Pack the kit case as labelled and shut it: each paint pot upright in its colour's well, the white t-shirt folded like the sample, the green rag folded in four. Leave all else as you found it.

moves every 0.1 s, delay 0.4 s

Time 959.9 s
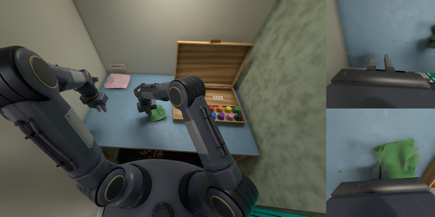C555 R476674358507600500597493523003e518568313 L413643346500600500600500494022e435535289 E505555

R504466500
R506467501499502501500
R507467501500502501500
R509468502500503502500
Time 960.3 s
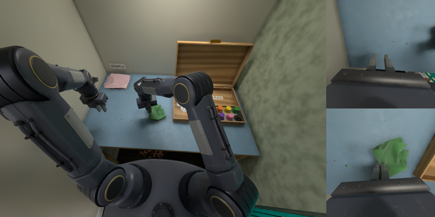C555 R477661358505600501598495522003e522561309 L413643346500600500600500494022e435535289 E505555

R510468503500503502500
R512469504500503501500
R512471504500503501500
R512473504500503501500
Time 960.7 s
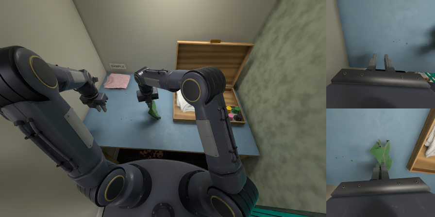C555 R479649359504600500598496519003e526556307 L413643346500600500600500494022e435535289 E505555

R510476503500503501500
R507483501
R505489501500501500500
R503495500500501500500
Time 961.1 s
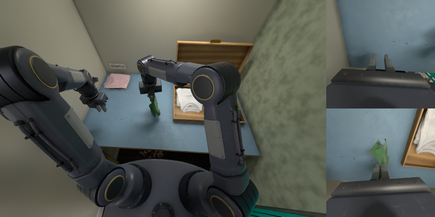C555 R484634361501600500599499514003e532550303 L413643346500600500600500494022e435535289 E505555

hold
hold
hold
hold
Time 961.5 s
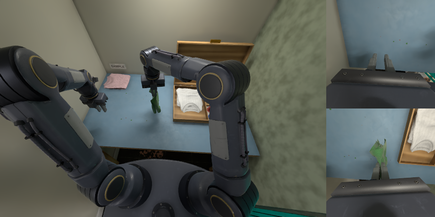C555 R487628362500600500599500512003e534549302 L413643346500600500600500494022e435535289 E505555

hold
hold
hold
hold
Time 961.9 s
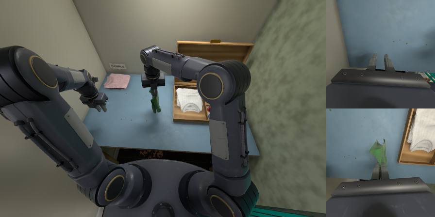C555 R487628362500600500599500511003e534549302 L413643346500600500600500494022e435535289 E505555

hold
hold
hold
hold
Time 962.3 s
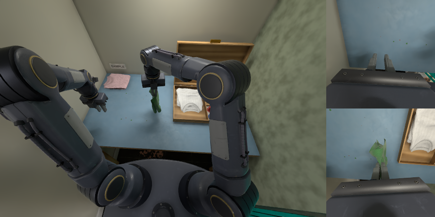C555 R487628362500600500599500511003e534549302 L413643346500600500600500494022e435535289 E505555

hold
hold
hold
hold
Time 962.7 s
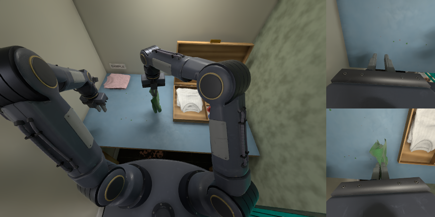C555 R487628362500600500599500511003e534549302 L413643346500600500600500494022e435535289 E505555

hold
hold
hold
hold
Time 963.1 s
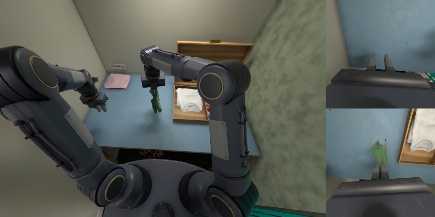C555 R487628362500600500599500511003e534549302 L413643346500600500600500494022e435535289 E505555

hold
R505499502
R510499505
R520499509
R528499514500500499500
R535499518
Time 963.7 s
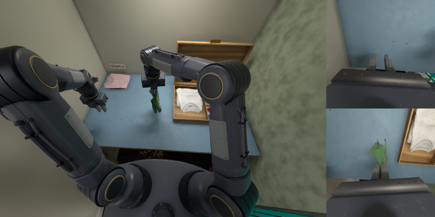C555 R487628362500600500599500511003e534549302 L413643346500600500600500494022e435535289 E505555

R539499521500500498500
R540498522
R540499521500500498500
R541499521500500498500
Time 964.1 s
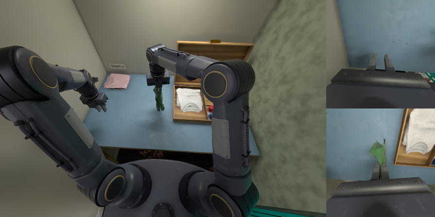C555 R496628367501600500599499511003e539550305 L413643346500600500600500494022e435535289 E505555

R540499521500500498500
R541499522501501498500
R541499521501500498500
R540499520500500498500
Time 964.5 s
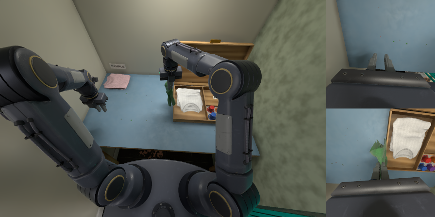C555 R513628377504600499599496511003e545552308 L413643346500600500600500494022e435535289 E505555

R541499520500500498500
R543499516500500498500
R545499511500500497500
R546500506500500496500
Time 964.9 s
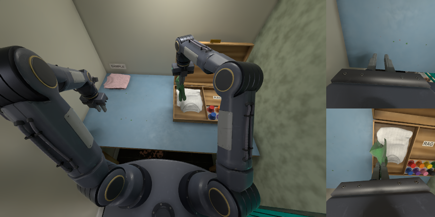C555 R530627387507600500599494511003e550557313 L413643346500600500600500494022e435535289 E505555

R546500502500500496500
R546500499500500496500
R547500497500500496500
R547500497500500496500
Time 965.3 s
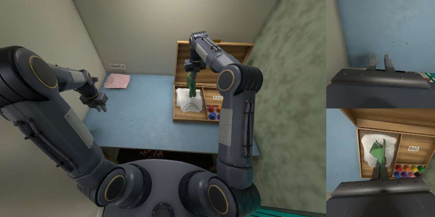C555 R549627393510599499599490511003e556562316 L413643346500600500600500494022e435535289 E505555

R546500497501500496500
R546500497500500496500
R546500497500501496500
R547501497500501496500
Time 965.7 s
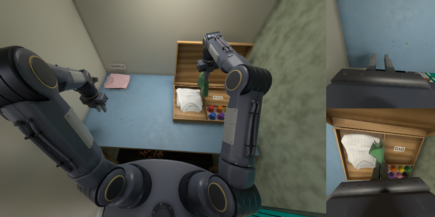C555 R566628393515599499598485512003e561562316 L413643346500600500600500494022e435535289 E505555

R546502497500500496500
R545508497500500495500
R541515497500500495500
R532522498500500495500
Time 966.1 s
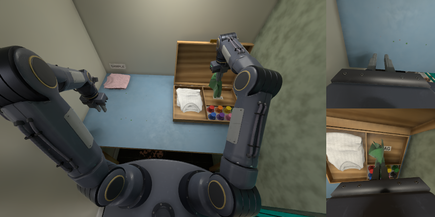C555 R589628392521598499597479511003e570563315 L413643346500600500600500494022e434535289 E505555

R521525498500500496500
R512520498500500497500
R506512499
R503505499
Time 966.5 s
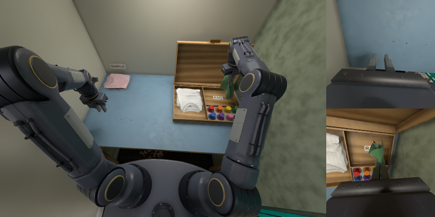C555 R607633392527596498596473511003e575568316 L413643346500600500600500494022e434535289 E505555

hold
hold
hold
hold
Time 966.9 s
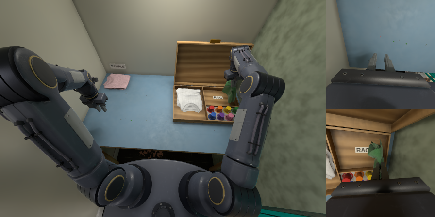C555 R612640391531595498595470511003e576570317 L413643346500600500600500494022e434535289 E505555

hold
hold
R499499499
hold
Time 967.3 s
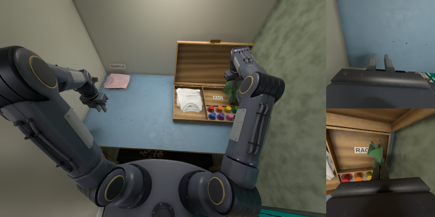C555 R612641391531595498595470511003e576570317 L413643346500600500600500494022e434535289 E505555

hold
hold
hold
hold
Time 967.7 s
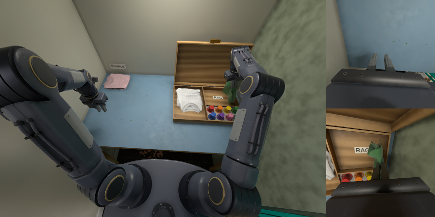C555 R612641391531595498595470511003e576570317 L413643346500600500600500494022e434535289 E505555

hold
hold
hold
hold
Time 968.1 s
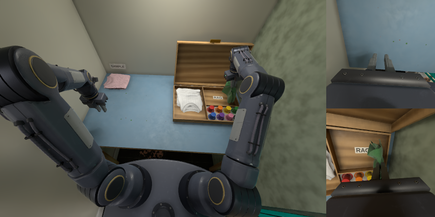C555 R612641391531595498595470511003e576570317 L413643346500600500600500494022e434535289 E505555

hold
hold
hold
hold
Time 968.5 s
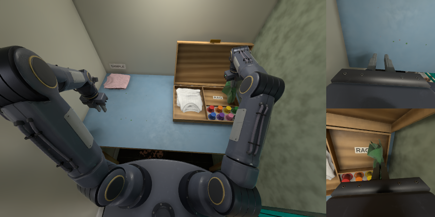C555 R612641391531595498595470511003e576570317 L413643346500600500600500494022e434535289 E505555

hold
hold
hold
hold
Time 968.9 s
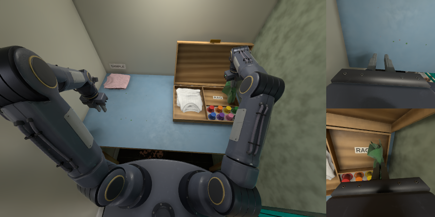C555 R612641391531595498595470511003e576570317 L413643346500600500600500494022e434535289 E505555

R501501499500500499500
R502504499
R503508499500500497500
R505511500500500496500
R502514500500500495500
R499515500500500495500
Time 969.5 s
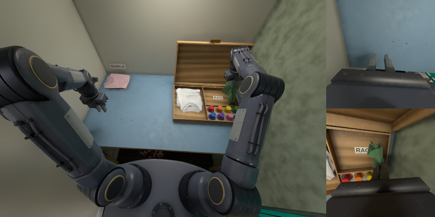C555 R612641391531595498594469511003e576570318 L413643346500600500600500494022e434535289 E505555

R491512500500500495500
R486508500500500496500
R482507500500500496500
R482507500500500497500
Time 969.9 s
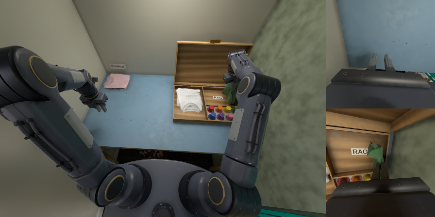C555 R613646392536593498593465511003e575572319 L413643346500600500600500494022e434535289 E505555

R483507500500500497500
R483507500500500497500
R483509500
R485510500
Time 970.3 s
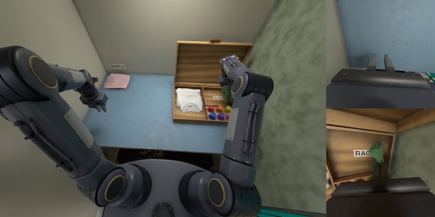C555 R608651392542591498590459512003e570572320 L413643346500600500600500494022e434535289 E505555

R486512500
R486512500
R486512499
R486513499
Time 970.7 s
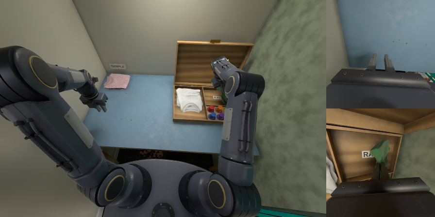C555 R600655393545589497589455512003e564573322 L413643346500600500600500494022e435535289 E505555

R486514500
R487514500500500501500
R488514500500500502500
R491511500501500502500
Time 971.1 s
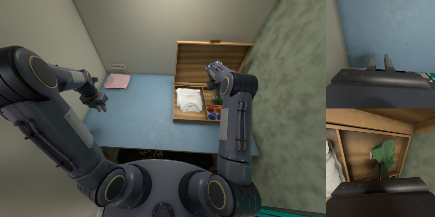C555 R595660393545589497589455512003e562574323 L413643346500600500600500494022e435535289 E505555

R494508499501500502500
R496505499
hold
hold
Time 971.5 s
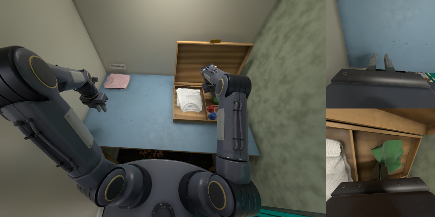C555 R588667393544590497590457512003e559578325 L413643346500600500600500494022e435535289 E505555

R500499499
hold
hold
R500499499500500500517
